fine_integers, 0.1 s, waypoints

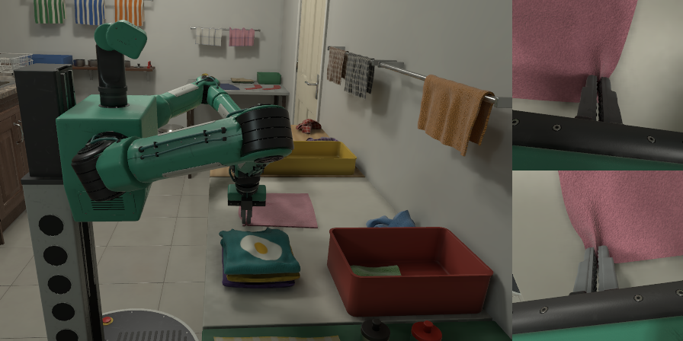R 425 -16 17, 3 28 -96, 100 -9 1, 4. L 444 191 17, -2 -28 -96, -100 9 -1, 4. Base. Camera 315 -1192 610, 11 93 -34, 99 -10 3
42450,-1611,1704,-21649,-19825,-3242,408,44408,19091,1735,19713,-21586,2910,395,0,0,0

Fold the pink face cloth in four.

42582,-1659,2129,-21550,-19825,-3172,394,44527,19058,2131,19775,-21621,2937,382,11,-32,-4
